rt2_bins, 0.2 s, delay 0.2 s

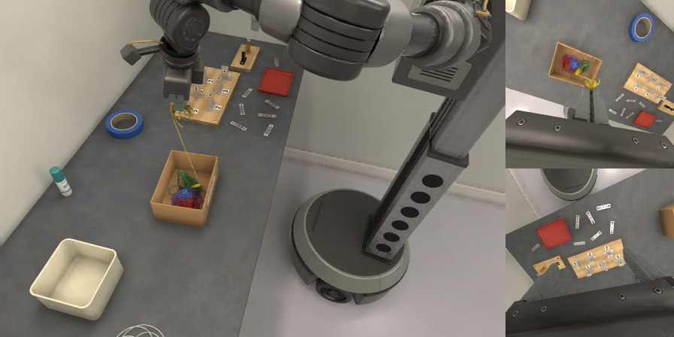R 510 89 332, 0 0 -100, 0 100 0, 110. L 541 501 316, 17 -11 -98, 37 -91 16, 3. Camera 212 991 790, 20 -62 -76, -93 -37 6

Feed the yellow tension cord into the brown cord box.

0 128 128 128 128 128 128 0 129 128 121 128 128 128 255
